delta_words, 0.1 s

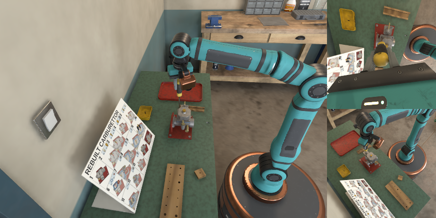R 55 586 826, -1 99 11, 98 -2 22, 31. Camera 871, -3 66 75, 100 4 0

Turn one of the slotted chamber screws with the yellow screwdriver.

R right 1 up 1 away 1 tipaway 1 cw 3 close 10
